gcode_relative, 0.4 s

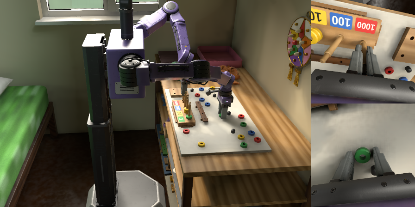R 555 -6 30, 0 0 -100, -4 100 0, 42. L 356 119 106, 0 0 -100, -3 100 0, 11. Base. Camera 101 -1481 920, 5 88 -48, 100 -6 0

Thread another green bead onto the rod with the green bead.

T1 G91 G1 X0.3 Y-0.5 Z-0.1 A0.0 B0.0 C0.0 S2.5
T2 G91 G1 X0.4 Y0.2 Z-12.7 A0.0 B0.0 C0.0 S0.0
